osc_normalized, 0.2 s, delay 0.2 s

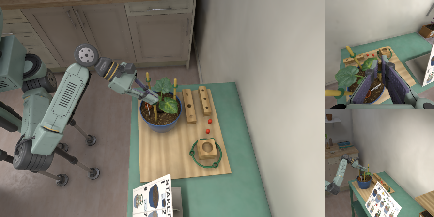R 674 -263 295, 68 -41 -61, -52 -85 0, 8. Base. Camera 637 -648 881, 9 49 -87, 97 -25 -4

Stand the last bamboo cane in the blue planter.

[-0.003, -0.003, 0.019, 0.000, 0.000, 0.000, 0.99, 0.000, 0.000, 0.000]
